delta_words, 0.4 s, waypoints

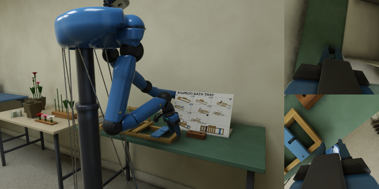R 184 412 1089, 30 94 17, 50 0 -87, 44. L 396 476 1574, 49 81 -31, -54 0 -84, 21. Base. Camera 1306, 0 17 99, 100 2 0

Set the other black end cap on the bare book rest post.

R right 0 L up 30 away 15 ccw 1 tipleft 1 close 21 B500500499
